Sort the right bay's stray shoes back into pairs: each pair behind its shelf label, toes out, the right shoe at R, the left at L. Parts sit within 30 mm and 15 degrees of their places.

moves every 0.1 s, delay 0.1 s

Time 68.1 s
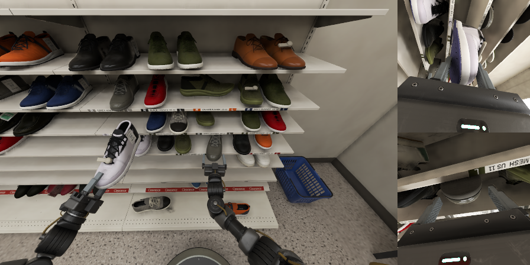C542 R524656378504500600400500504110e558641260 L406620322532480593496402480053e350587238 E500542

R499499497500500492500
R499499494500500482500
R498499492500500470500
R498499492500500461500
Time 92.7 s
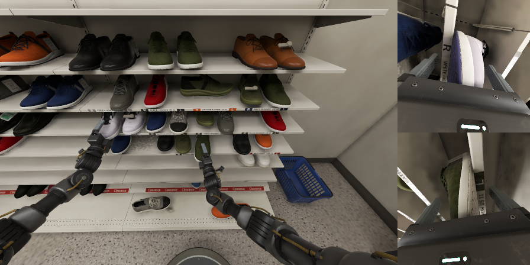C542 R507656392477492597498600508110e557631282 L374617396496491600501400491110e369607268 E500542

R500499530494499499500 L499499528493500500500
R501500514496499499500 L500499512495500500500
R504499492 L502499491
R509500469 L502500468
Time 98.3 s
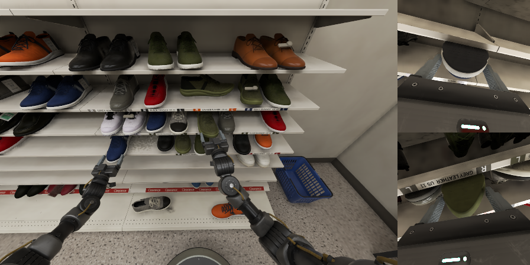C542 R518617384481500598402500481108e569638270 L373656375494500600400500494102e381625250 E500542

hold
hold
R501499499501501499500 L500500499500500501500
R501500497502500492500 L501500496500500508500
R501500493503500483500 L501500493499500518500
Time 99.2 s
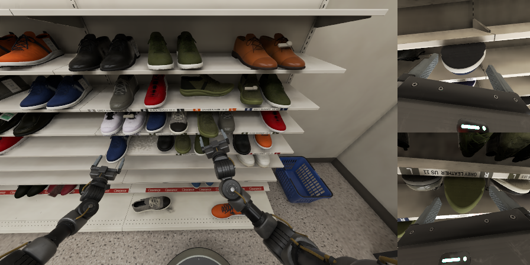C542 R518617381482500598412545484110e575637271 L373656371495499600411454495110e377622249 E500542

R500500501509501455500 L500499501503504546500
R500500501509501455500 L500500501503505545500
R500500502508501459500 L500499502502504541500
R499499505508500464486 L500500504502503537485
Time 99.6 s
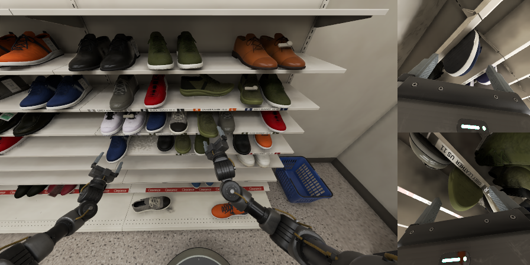C542 R519617381482499598451587492110e579634275 L373656371503495600450414497110e375619252 E500542

R498500513506500472500 L500501513503501528500
R497499521505501480475 L499501521504500521475
R495499523504501487500 L499501524504500514500
R496499521503500491460 L499501521504500509460
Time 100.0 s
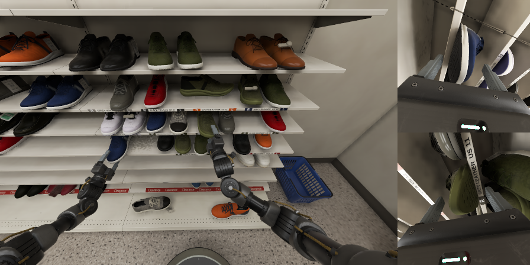C542 R517617387482496598493600503085e580630284 L373656377507493599494400493085e379619262 E500542

R498499512501500495460 L500500513502500504460
R500500504500500498460 L501499504501499501460
R500500499500500500460 L500499500500499500460
R500499499500500500490 L500499500500500500490
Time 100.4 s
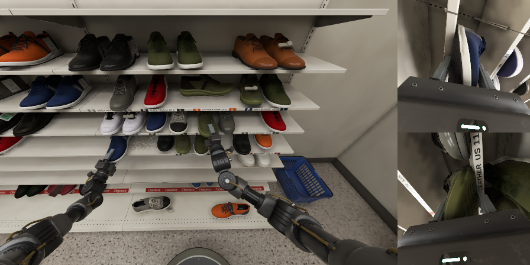C542 R517617391482496598500600504056e579629286 L373656382508490599499400490056e382620266 E500542

R500499499500500500490 L499499500500500500490
R500499499500500500490 L500499500500500500490
hold
hold
hold
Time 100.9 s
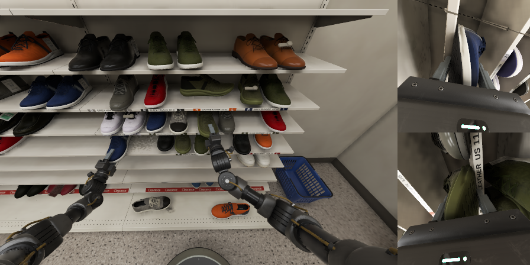C542 R517617391482496598499600504056e579629286 L373656382508491599499400491055e382620266 E500542

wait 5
R503497488 L501498488
R505496474 L501496475
R508496457 L502496457
R509497446e518514469 L503496445e473490456
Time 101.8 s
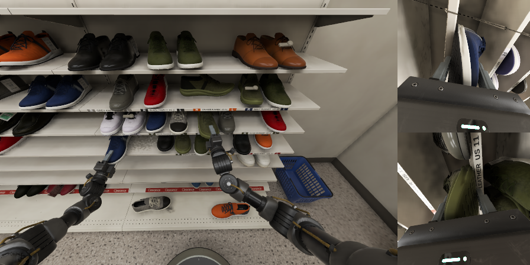C542 R518616386482497598500600503056e581630282 L373656377507491599499400491055e379619260 E500542

R511497440 L504497438
R511498438 L504498438
R512498437 L504498438
R511498437 L504498438
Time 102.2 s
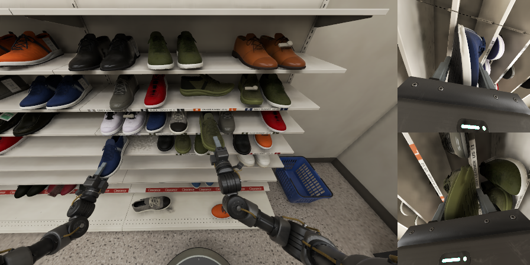C542 R522616363482497598500600503056e587636268 L374655354507492599499400492055e368615242 E500542

R512497438 L504497437
R511496438e512507450 L504496438
R511495442e512504452 L503496442
R511496450 L505496450
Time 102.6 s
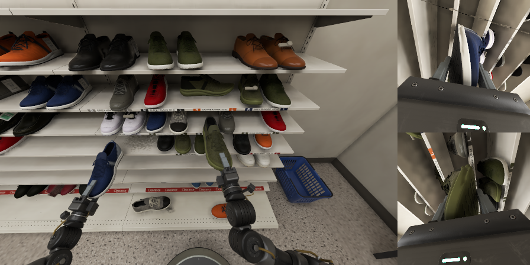C542 R527615335482497598500600503056e592641243 L376655325507492599499400492055e362607223 E500542

R516497465 L510495465
R524497480502502500500 L519492480e499497493
R540498492502504500500 L534488492
R553498499502505501500 L547485499
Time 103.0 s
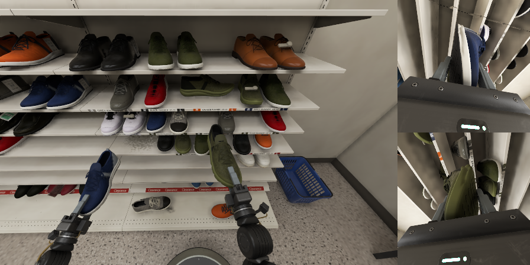C542 R533614323483497598500600503056e597640233 L380653313507492599499400492055e361605218 E500542

R562496501502506501500e556474498 L556481501
R564495501502506500500 L559479501502502500500
R562496501502506500500 L560480500
R559496501502506500500 L560480501
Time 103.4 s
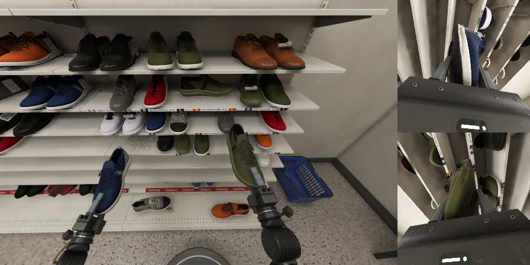C542 R557614322491496599500600504056e617630231 L401646312508492599499400492055e363607217 E500542

R546496500501505500500e533472489 L560480501
R532497500501503500500e521480490 L560480501
R516498500 L560480500502501500500
L560480500e536531503
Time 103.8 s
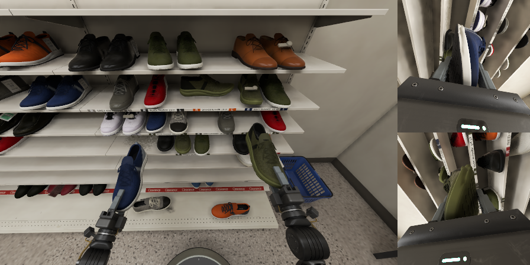C542 R576613323497496600500600504056e633618228 L425639313508492599499400492055e372617217 E500542

L560480501e541532504
R499499499502500500500 L559480501502501500500
R500499499 L560479500
L560480500
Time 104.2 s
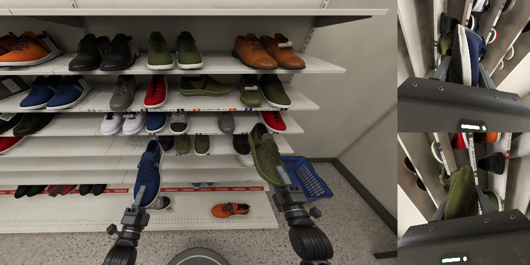C542 R578612323497496600500600504056e634617227 L453630313509492599499400492055e395633217 E500542

R500499500502500500500 L560480501502501500500
L560480501e559520506
L560480500501502500500e561516506
L559480500e562511505
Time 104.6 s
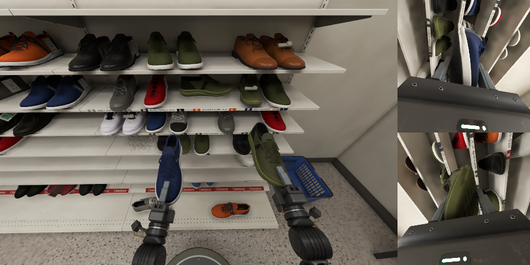C542 R578613323497495600500600505056e634617227 L475623314510491599499400491055e414641218 E500542

L558480500e561507504
L555481500
L543485500
L529490500
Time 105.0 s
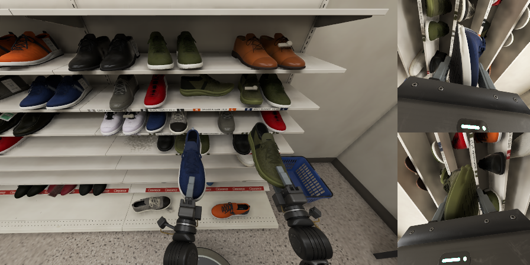C542 R578612323497495600500600505056e634617227 L499615314511491599499400491055e440644220 E500542

L514494500
hold
hold
L499499499502501500500
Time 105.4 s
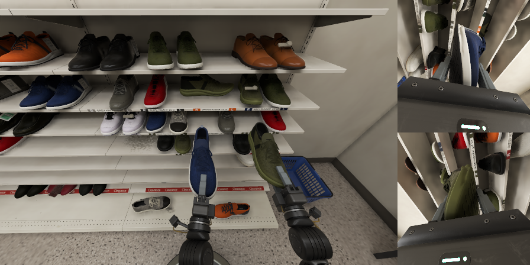C542 R578612323497495600500600505056e634617227 L506613315511492599499400492055e449643220 E500542

L500499499
L500499500502500500500
L500499500
hold
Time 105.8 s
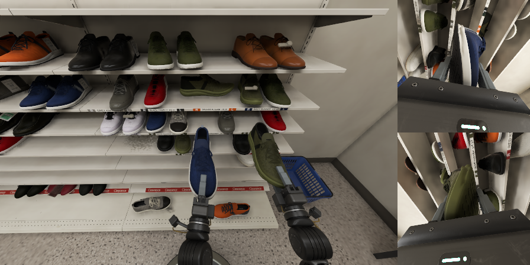C542 R578612323497495600500600505056e634617227 L506613315512491599499400491055e448643220 E500542

R500499505 L500499506502500500500
R501499515 L500499517
R502500527 L500499532502499500500
R502501536 L500500544
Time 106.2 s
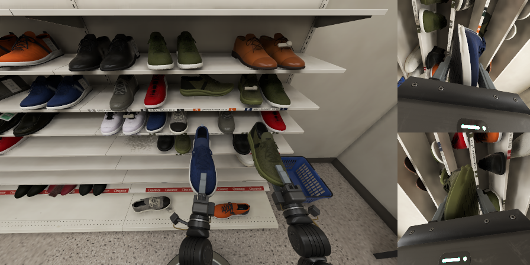C541 R578612326497495600500600505056e634617230 L507613318512490599499401490055e448643223 E500542

R500502541 L500501549502499500500e505500542
R499502542 L499501546e502499541
R499503544 L498502546e501498540
R499505548 L498504548e500496539
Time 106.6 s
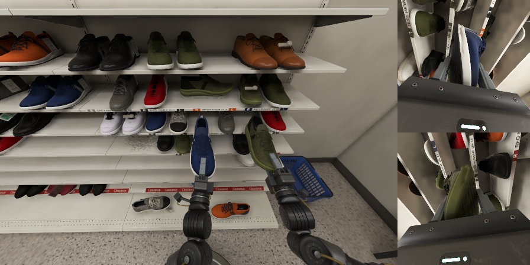C542 R578614341497495600500600505056e632618241 L507614336511489599499401489055e450644238 E500542

R499505552 L499506553e500493542
R499504555 L498506557e501491544
R499502555 L498503559e502489544
R499500555 L498501559e504486544
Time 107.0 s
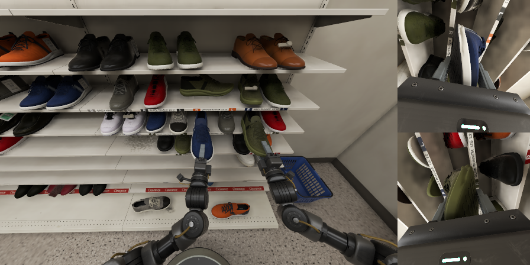C542 R577616365497495600500600505056e628618259 L506617361511489599499401489055e451640259 E500542

R499498552 L498499557e505484543
R499499546 L498499552
R499499537 L499499543
R499499528 L499499532
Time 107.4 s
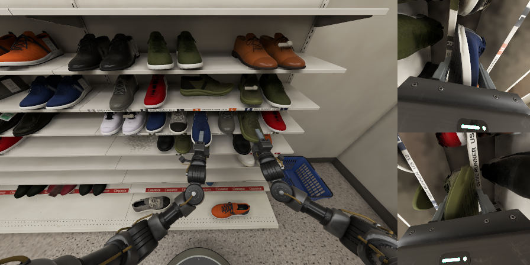C542 R577617384497495600500600505056e623617270 L506617381511489599499401489055e452635272 E500542

R500500517500500500540 L499499519500500500540
R500500507500500500540 L499499508500500500540
R500500501500500500540 L500499501500500500540
R500500500500500500540 L500499499501500500540
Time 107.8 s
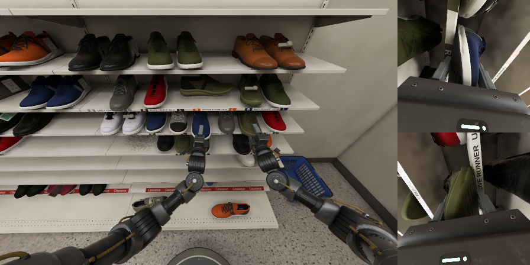C542 R577617393497495600500600505063e620617276 L505617391511490599499401490055e454632279 E500542

R500500500500500500533 L500501500500500500540
hold
hold
hold
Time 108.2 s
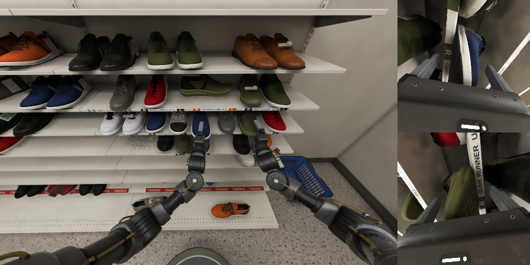C542 R577617393497495600500600505110e620617276 L505617391511490599499401490109e454631279 E500542

R499500505 L500499505
R499500515499500500500 L499499515498499500500
R499499525498500500500 L499499526496500501500
R500500532498500500500e491491523 L499500533494500501500
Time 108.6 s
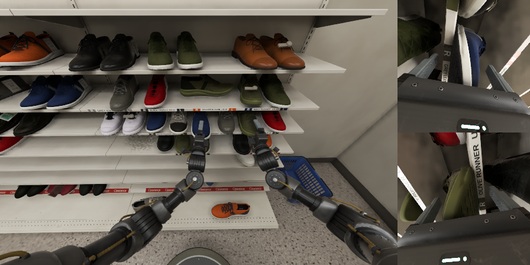C541 R577617395497496600500600504110e619616278 L505617394510491599499400491109e455630281 E500542

R500500532498500500500 L499500533495500500500
R499500528497500500500 L500499528495500500500
R500500512 L499499513
R501499491 L497499491
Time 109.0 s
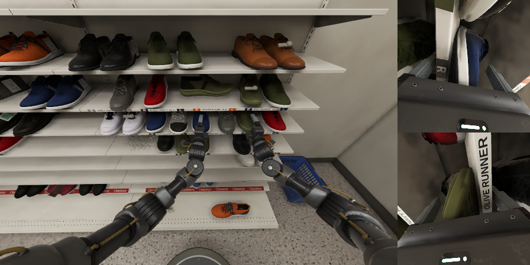C542 R577617408497499600500600501110e615613287 L505617407510498599500400498109e458623290 E500542

R501500468 L496500468
R501499451 L495499450
R502499442 L494499441
R502499440 L493500438
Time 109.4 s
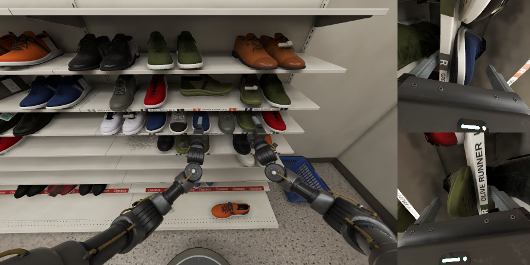C542 R577617397497500600500600500110e620614279 L504617396511499599500400499109e454629283 E500542

R502500449500500501500 L492501442500500499500
R501500463501500504500 L492503451500499497500
R499500479501500510500 L490508467500499491500
R496500491501501519500e497505495 L487515483499499482500
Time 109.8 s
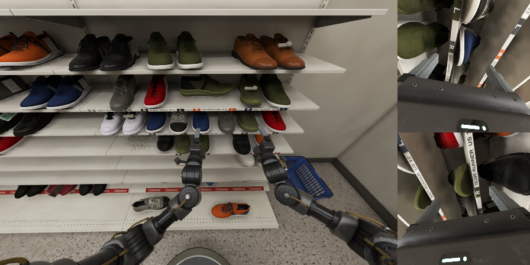C541 R578617377497500600498600500110e627616266 L501617373511499599498400500109e449638266 E500542

R495499498500501526500e492507499 L482522494499498474500
R494499501500501531500e489510499 L479527499499498469500
R494499500500502534500e487512498 L478530499499498466500
R494499500501502535500 L477530499498498465500
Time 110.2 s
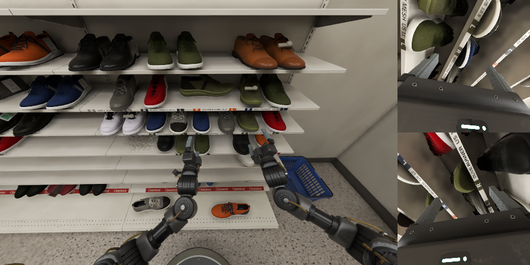C542 R576616375498499600464593500110e625619264 L494625368508498600466406500109e446641257 E500542

R494499500501501535500 L477530499498498465500
R494500500500501535500 L478530500498498465500
R494499499500502535500 L478531500498498464500
R494500499500502534500 L478530500498498465500
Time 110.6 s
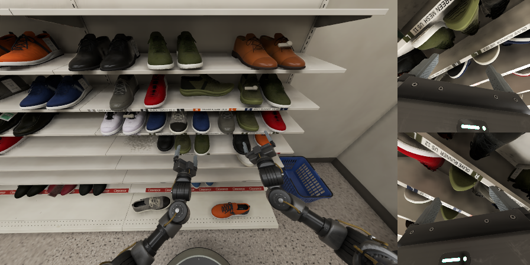C542 R574616375501498600424564502110e619624263 L485638368504497600425434501109e444643250 E500542

R493500500500501534500 L477531499498498465500
R494499500501501533500e488507499 L478529499498498466500
R495500500501501529500 L481525499498498471500
R496500500500501521500 L487518500499498479500
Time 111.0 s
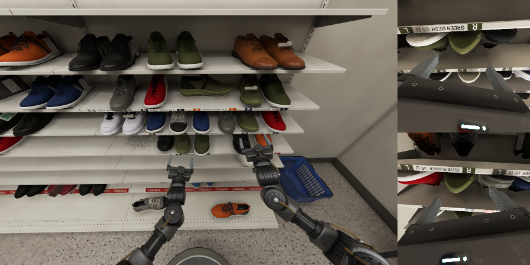C542 R571616374504500600401516504110e612629262 L475652368499499600401484499109e446644244 E500542

R498500500500501513500 L492512500499499487500
hold
R500500500500500501500
R500500500 L500500500500500500500
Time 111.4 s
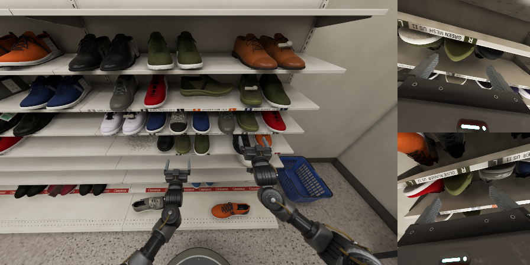C542 R570616375505500600400500505110e610630261 L472656368498500600400500498109e446644243 E500542

hold
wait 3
R500498500 L500498500
R500494500e501494501 L500493500e497495501
R500487500e501486501 L500487499e497487501
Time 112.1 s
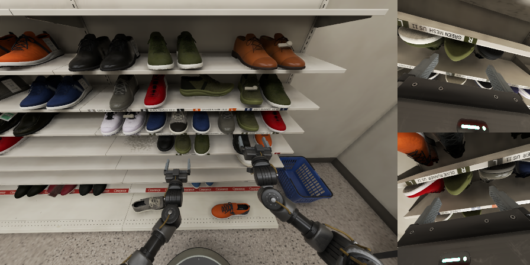C542 R570616374505500600400500505110e610630261 L472655368498500600400500498109e446644243 E500542

R500480500e500480500 L500480500e498480501
R500476499e500478500 L500476500e499478500
R500473499e500478501 L499473500e499478500
R500475500e500478501 L500475500e500478499
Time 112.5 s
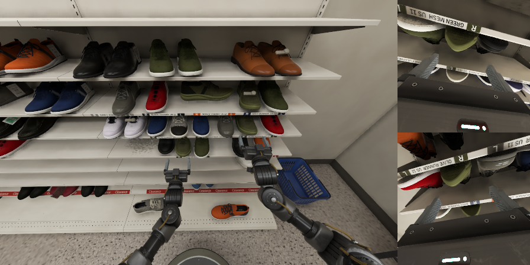C542 R570615374505500600400500505110e610630262 L472654368498500600400500498109e445644243 E500542

R500477500e500478501 L500478500e500478499
R499478500e500478500 L500479500e500478500
R500478500e500478500 L500479500e500478500
R500478500e500478500 L500478500e500478500
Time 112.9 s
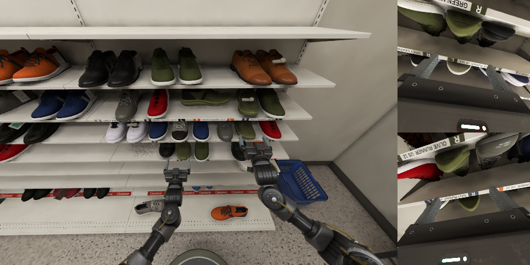C542 R570614374505500600400500505110e610630262 L472654368498500600400500498109e445644243 E500542

R500478500e500478500 L500478500e500478500
R500478500e500478500 L500477500e500478500
R500477500e500478500 L500477499e500478500
R500478500e500478500 L500478499e500478500
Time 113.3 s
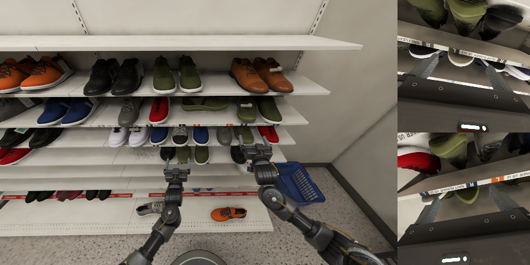C542 R570614375505500600400500505110e610631262 L472654368498500600400500498109e445645243 E500542

R499478500e500478500 L500479500e500478500
R499479500e500478500 L499479500e500478500
R500482500e500478499 L499482500e500478501
R500488500e500483498 L500488500e500482501
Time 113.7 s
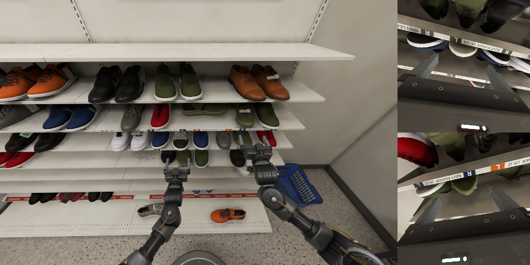C542 R570615375505500600400500505110e610630262 L472655368498500600400500498109e445644243 E500542

hold
hold
hold
R500499500
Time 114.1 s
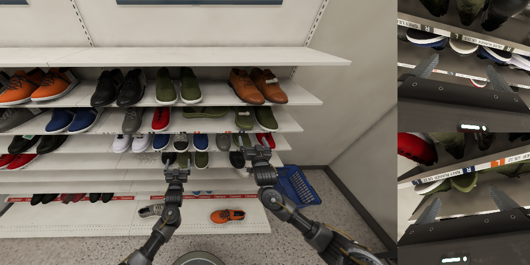C542 R570616374505500600400500505110e610630261 L472656368498500600400500498109e445644243 E500542

hold
hold
R501500507 L500500507
R501500518 L500500518
R501499531500499500500 L500499532
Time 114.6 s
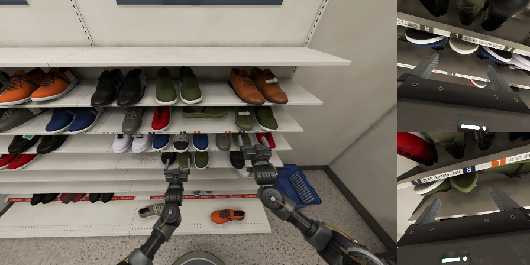C541 R570616377505500600400500505110e610630263 L472656370498500600400500498109e445644245 E500542

R502499542 L500499542
R503499544500499500500 L500499544
R502500539 L500500539
R501500531 L499500532
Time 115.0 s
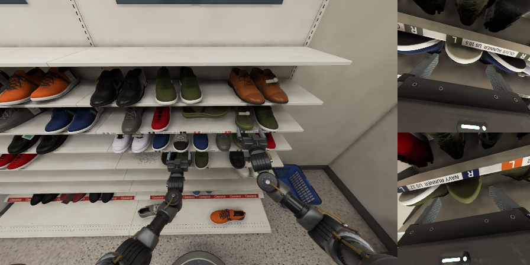C542 R571616394504500600400500504110e607626275 L472656388498500600400500498109e449639262 E500542

R501499525500499500460 L499499526500500500460
R500499517500500500460e498493513 L499499516500500500460
R500499508500500500460e500495507 L500499507500500500460
R500500501500500500460 L500500501499500500460
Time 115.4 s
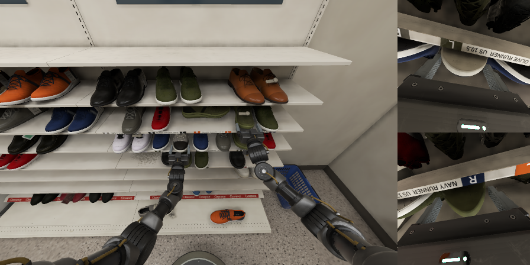C542 R571616402504500600400500504099e605624280 L472655395498500600400500498094e451637269 E500542

R500499499500500500460 L500500499499500500490
R500499499500500500490 L500500499500500500490
R500499499500500500490 L500500499500500500490
R500499495500500500490 L500500496
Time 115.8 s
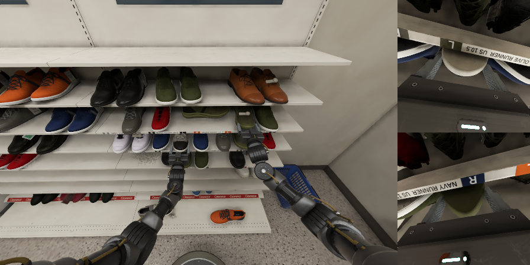C542 R571616402503500600400500503089e605624280 L472655395498500600400500498094e451636270 E500542

R499499487 L500500489
R499499477 L500500481
R498499469 L500500474
R499499470 L500500475
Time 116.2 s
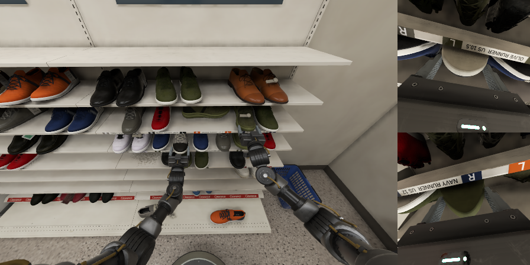C542 R571616394504500600400500504089e607626275 L472655389498500600400500498094e449639263 E500542

R499499477500500500521 L500500480500500500516
R499499487 L500500489
L500500496
hold
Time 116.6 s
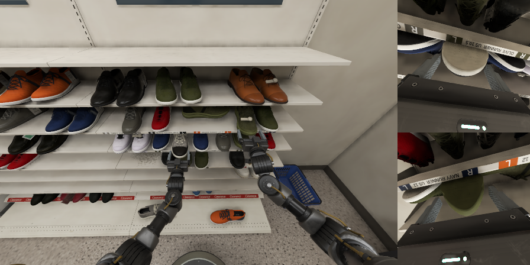C542 R571616387504500600400500504110e609627270 L472655384498500600400500498108e448641258 E500542

R500501500
R500500497500500494500 L500500498500500505500
R500500494499500486500 L500499495500500513500
R500499492500499474500 L500500491500500525500
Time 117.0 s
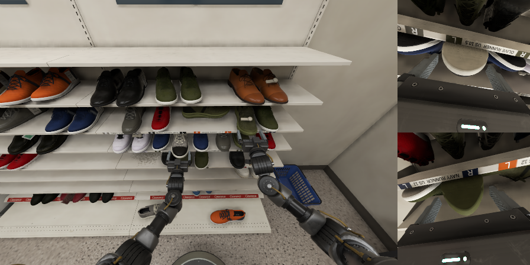C542 R571616386503500600400506503110e609627270 L472656383498500600400495498110e448641258 E500542

R500499490502497464500e519489499 L500500490500500536500
R499499493504494457500 L500500492500499543500
R500499497505490455500 L500499497501499545500
R500500501506488456500 L501499500501499546500
